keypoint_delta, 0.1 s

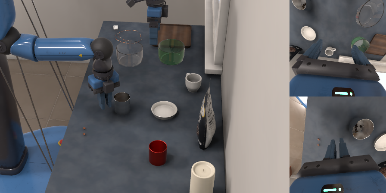R -138 1045 1310, 0 100 0, 87 0 50, 15. L 36 904 1543, 0 100 0, 10 0 100, 94. Camera 1882, 0 61 79, 100 0 0

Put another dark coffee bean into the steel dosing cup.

R465517462492501495507501504 L500500500
